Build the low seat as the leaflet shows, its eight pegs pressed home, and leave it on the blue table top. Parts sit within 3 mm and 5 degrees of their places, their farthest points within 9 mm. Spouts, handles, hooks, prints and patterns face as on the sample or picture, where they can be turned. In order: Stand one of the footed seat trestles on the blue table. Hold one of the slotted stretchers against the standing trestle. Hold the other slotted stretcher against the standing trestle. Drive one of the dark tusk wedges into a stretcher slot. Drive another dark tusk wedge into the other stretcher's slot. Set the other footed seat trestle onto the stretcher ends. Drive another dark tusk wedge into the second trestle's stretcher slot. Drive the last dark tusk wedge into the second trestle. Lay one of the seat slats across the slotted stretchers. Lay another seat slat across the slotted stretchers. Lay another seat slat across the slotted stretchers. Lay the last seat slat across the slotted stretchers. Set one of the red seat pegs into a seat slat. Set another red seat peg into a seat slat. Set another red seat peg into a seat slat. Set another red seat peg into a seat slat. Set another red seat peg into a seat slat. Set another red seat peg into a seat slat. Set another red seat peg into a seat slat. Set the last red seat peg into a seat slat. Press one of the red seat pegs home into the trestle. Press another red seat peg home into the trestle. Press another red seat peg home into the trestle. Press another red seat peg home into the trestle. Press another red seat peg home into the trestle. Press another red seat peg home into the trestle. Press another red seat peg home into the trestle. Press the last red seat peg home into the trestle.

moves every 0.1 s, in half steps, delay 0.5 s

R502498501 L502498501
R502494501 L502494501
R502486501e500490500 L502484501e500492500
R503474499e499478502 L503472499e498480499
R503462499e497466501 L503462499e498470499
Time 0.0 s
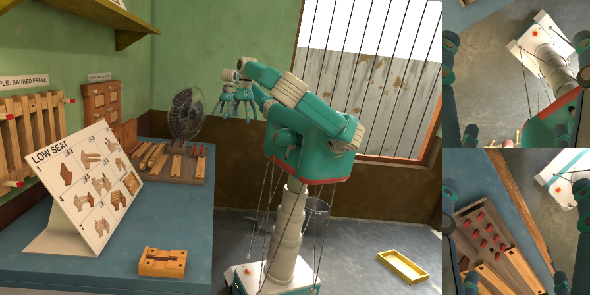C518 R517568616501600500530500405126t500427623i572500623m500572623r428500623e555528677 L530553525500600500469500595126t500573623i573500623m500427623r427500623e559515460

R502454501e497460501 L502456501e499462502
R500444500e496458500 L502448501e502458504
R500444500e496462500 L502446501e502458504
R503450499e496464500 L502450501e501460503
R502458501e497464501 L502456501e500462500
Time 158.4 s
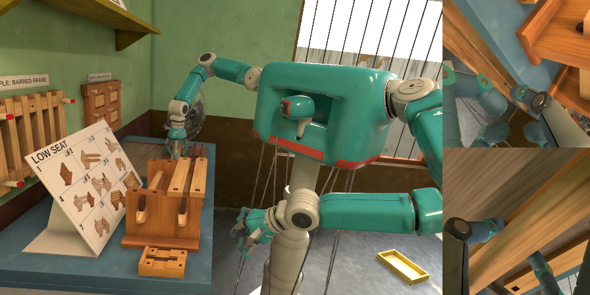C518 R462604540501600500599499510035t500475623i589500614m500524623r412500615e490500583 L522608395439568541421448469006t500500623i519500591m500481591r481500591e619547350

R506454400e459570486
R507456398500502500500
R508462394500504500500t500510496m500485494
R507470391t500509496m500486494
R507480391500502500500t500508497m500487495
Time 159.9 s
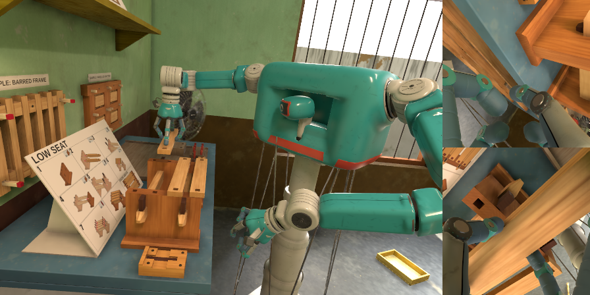C518 R463570473500600502600500505036t500475623i588500615m500525623r413500616e467523545 L522608395439568541421448469006t500500623i519500591m500481591r481500591e619547350

R507514433500502500500
R505506463
hold
hold
hold
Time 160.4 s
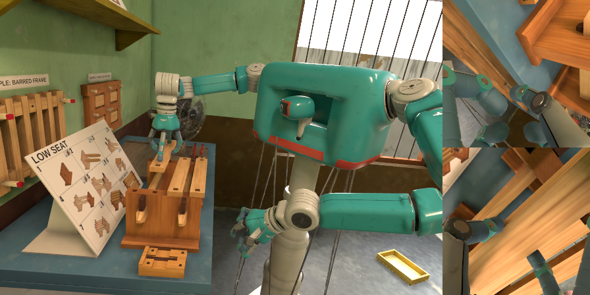C518 R465575447499600501600501502036t500475623i588500615m500525623r413500616e466529519 L522608395439568541421448469006t500500623i519500591m500481591r481500591e619547350

hold
hold
R501514503
R501530503499502502500
R502530501
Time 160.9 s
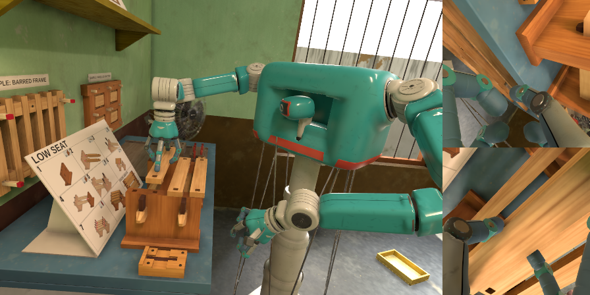C518 R466577438499600501600501501036t500475623i588500615m500525623r413500616e468530510 L522608395439568541421448469006t500500623i519500591m500481591r481500591e619547350

R502522501
R502518501
R503514502t500507498i496500503m500491497r504500502
Rt500502499i499500501m500497499r501500501
Rt500499500i500500499m500501500r500500501
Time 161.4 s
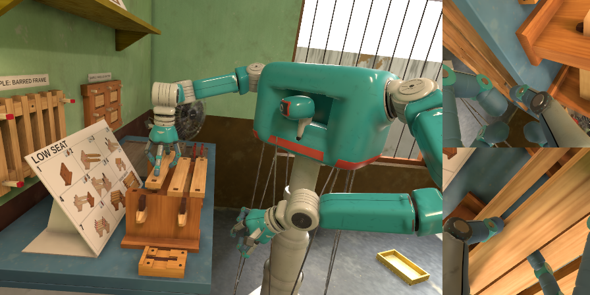C518 R466582438499600501600501501036t500475623i588500615m500525623r413500616e468531510 L521608395439568541421448469006t500500623i519500591m500481591r481500591e619547350

Rt500498500i501500499m500502500
Rt500497500i499500500m500503500r500500499
Rr502500501
Rt500499500i499500501r502500502
Ri499500501m500502500r503500502
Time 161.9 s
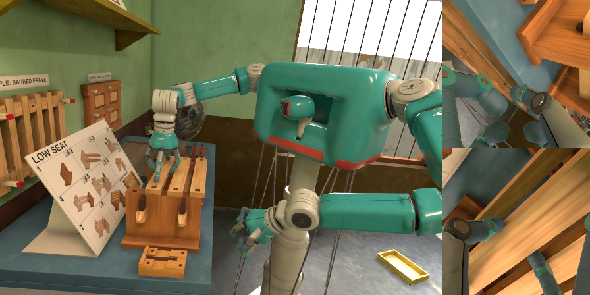C518 R466586438499600501600501501037t500474623i588500615m500525624r412500616e469534511 L522608395439568541421448469006t500500623i519500591m500481591r481500591e619547350

Ri500500501m500502500
Rr500500499
Rm500502500r499500499
Ri500500499
Rr501500500
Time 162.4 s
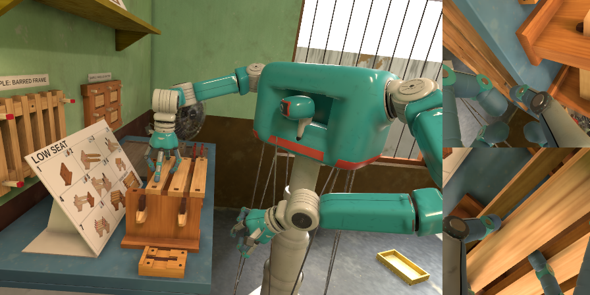C518 R466585438499600500600501501043t500471623i588500615m500527623r414500617e469534511 L522608395439568541421448469006t500500623i519500591m500481591r481500591e619547350

R502490501i499500500r501500500
R502476501
R502458508i503500497r499500500
R507440523t500499500r494500497
R514440549t500496500i510500492m500504500r493500495
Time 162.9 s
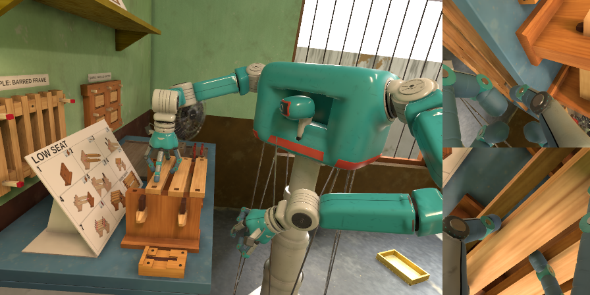C518 R466585438499600501600501501043t500471623i588500616m500528623r413500615e469534511 L522608395439568541421448469006t500500623i519500591m500481591r481500591e619547350

R523454580i511500491r494500495
R527470600
R527480607r494500495
R529492608t500499500
R529502608501498498500i506500495r497500497
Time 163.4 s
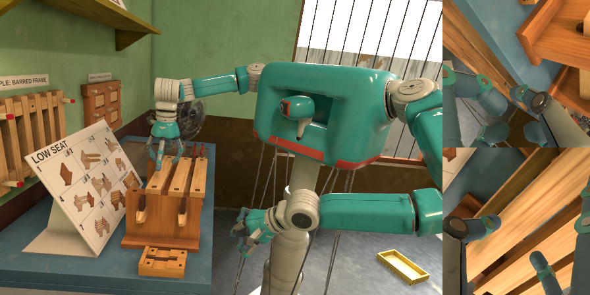C518 R467576441499600501600501501045t500471623i585500617m500529623r410500614e467530513 L521608395439568541421448469006t500500623i519500591m500481591r481500591e619547350

R529512608i506500495r498500498
R527518607
R525524603i502500498
R522528604
R515534604
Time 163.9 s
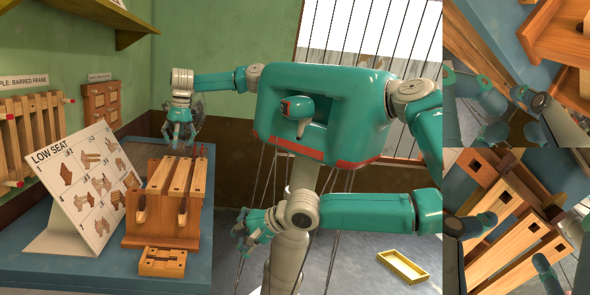C518 R474571468499600500600501500052t500467623i592500612m500533623r405500609e466526537 L522608395439568541421448469006t500500623i519500591m500481591r481500591e619547350

R504540602
R502548598
R508552592
R516552583
R522550573
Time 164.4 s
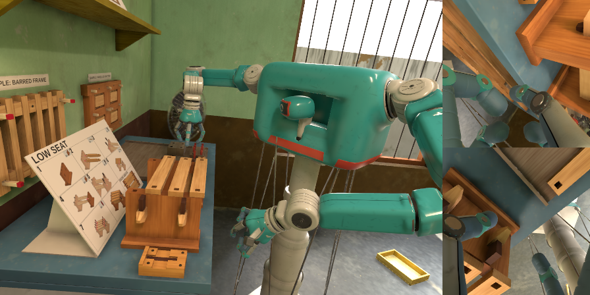C518 R480577497500600500600500501053t500467623i596500609m500533623r404500609e476517567 L522608395439568541421448469006t500500623i519500591m500481591r481500591e619547350

R528550568498500499500
R535552569
R537550566500500500500
R533544556
R523528538
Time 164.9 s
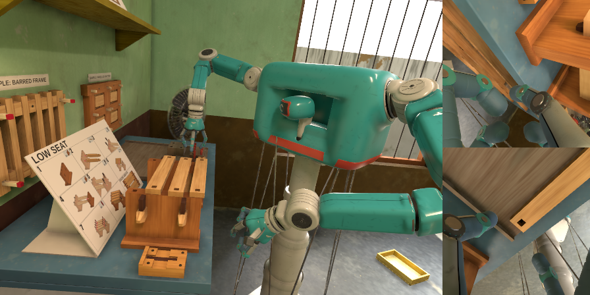C518 R483591522500600500600500501053t500467623i596500608m500533623r404500609e490498582 L522608395439568541421448469006t500500623i519500591m500481591r481500591e619547350

R511510516
hold
hold
hold
R500502500
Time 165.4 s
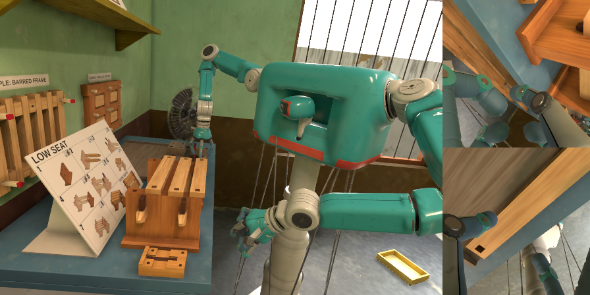C518 R492605539501600499600499501053t500467623i596500608m500533623r404500609e493493584 L522608395439568541421448469006t500500623i519500591m500481591r481500591e619547350

R499528509
R497552519
R497556519
R500550512t500505500m500496500
R501544506t500506500m500495500
R501536503m500495500
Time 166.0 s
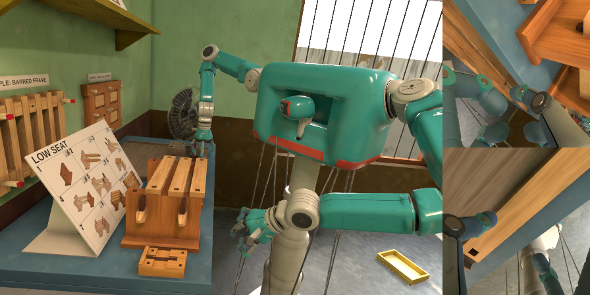C518 R493605540501600499600499501053t500467623i596500608m500533623r404500609e493494584 L522608395439568541421448469006t500500623i519500591m500481591r481500591e619547350

R502520501t500506500m500495500
R502506501m500495500
Rt500503499m500497499
Rt500507497i497500503m500489496r503500502
Rt500512495i495500504m500482493r505500504
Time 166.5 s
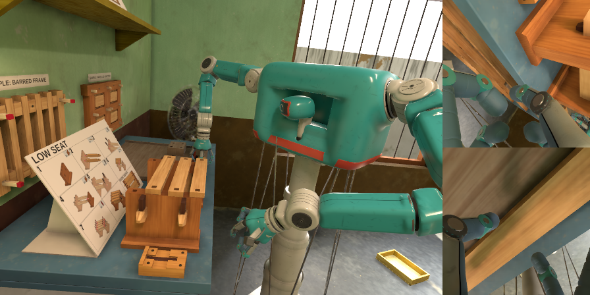C518 R493619543501600499600499501047t500470623i596500608m500531623r404500609e494508588 L522608395439568541421448469006t500500623i519500591m500481591r481500591e619547350

Rt500512495i495500504m500482493r505500504
R500490500t500513494i495500504m500482492r505500504
R500464500t500512495i495500504r505500504
R500432500i495500504m500483493r505500504
R493408500i495500504r506500504
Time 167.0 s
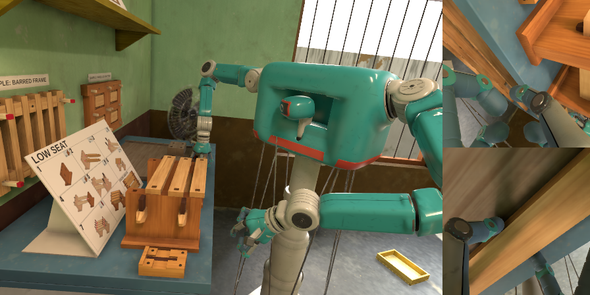C518 R493623543501600499600499501037t500475623i596500609m500526623r404500609e494511588 L522608395439568541421448469006t500500623i519500591m500481591r481500591e619547350

R481396500
R464394501
R452400498t500511495i494500504m500484493r506500504
R444412484e524426473
R446422466
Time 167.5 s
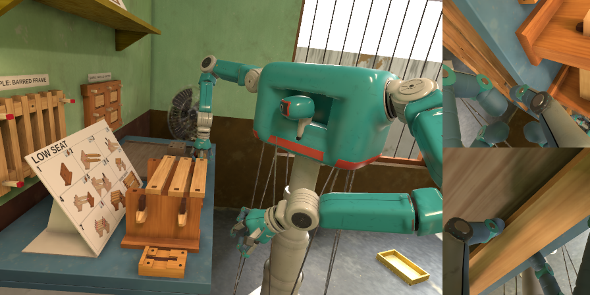C518 R492615544501600499600499501035t500476623i591500613m500525623r409500613e494503587 L522608395439568541421448469006t500500623i519500591m500481591r481500591e619547350

R451436443
R453450425
R454456412
R456456408
R457460407
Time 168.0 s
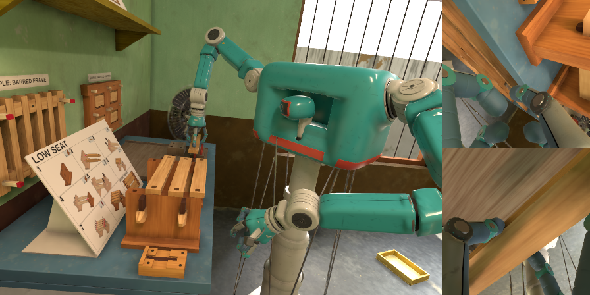C518 R482589542500600500600500501036t500476623i590500614m500525623r411500614e498474577 L522608395439568541421448469006t500500623i519500591m500481591r481500591e619547350

R458464405e433648475
R462472398
R468480393
R475488394
R479494399
